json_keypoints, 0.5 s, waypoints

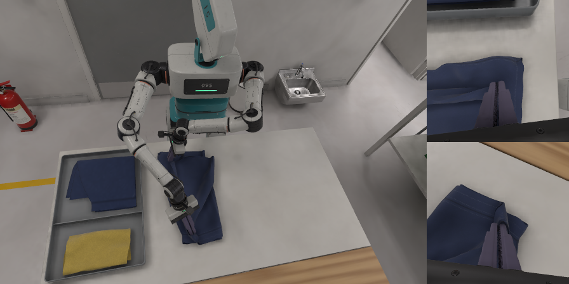R 692 -103 30, 41 27 -87, 42 -90 -8, 4. L 318 -179 30, 2 -24 -97, -99 -16 2, 4. Base. Camera 995 -176 1194, -54 16 -83, 13 99 11
{"right": {"points": [642.1, -134.8, 134.3, 686.5, -91.8, 30.8, 696.7, -113.5, 28.9]}, "left": {"points": [315.1, -150.7, 146.7, 306.1, -181.4, 30.4, 329.7, -177.5, 30.0]}, "base": [0.0, 0.0, 0.000]}

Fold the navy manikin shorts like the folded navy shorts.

{"right": {"points": [643.8, -135.7, 134.5, 689.3, -94.0, 31.0, 698.4, -113.2, 29.5]}, "left": {"points": [315.4, -154.4, 156.7, 306.7, -185.2, 40.5, 328.1, -181.7, 40.0]}}
